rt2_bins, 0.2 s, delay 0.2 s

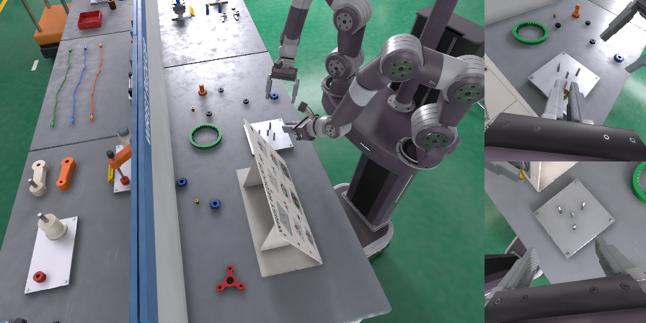R 228 -320 137, 37 37 -85, 71 -71 0, 94. L 295 -163 141, 25 -79 -56, -95 -31 0, 13. Base. Camera 803 510 974, -27 -57 -77, -88 47 -4

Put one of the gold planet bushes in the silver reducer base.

0 128 128 128 128 128 128 0 128 128 128 128 128 128 254 119 93 131
